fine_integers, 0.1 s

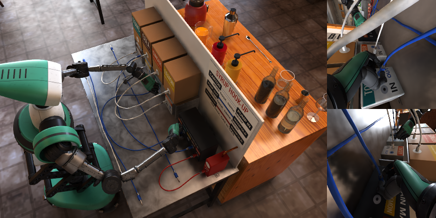R 676 -251 849, 73 3 -69, -1 100 3, 3, tips 19 34 107, 18 58 107, 6 45 62, -10 43 56, -22 42 51. L 670 90 856, 67 -5 -75, 2 100 -4, 2, tips 19 -35 106, 19 -59 108, 6 -45 62, -10 -43 55, -22 -42 50. Base. Camera 284 -881 2192, 23 51 -83, 91 -41 0
67599,-25139,84939,30,23259,390,282,1878,3369,10716,1842,5814,10705,633,4487,6231,-1043,4283,5592,-2187,4153,5079,67014,8959,85565,79,24127,-608,237,1948,-3499,10629,1857,-5923,10805,644,-4548,6244,-1011,-4336,5522,-2211,-4246,5018,0,0,0

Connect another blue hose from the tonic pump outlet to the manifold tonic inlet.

67800,-25228,84898,58,23262,378,0,1978,5169,9716,2242,4214,9705,631,4479,6229,-1057,4284,5589,-2134,4155,5084,67205,9102,85423,36,24141,-585,0,2048,-5299,9629,2157,-4223,9805,644,-4544,6164,-1066,-4339,5534,-2173,-4248,5026,-2,0,0
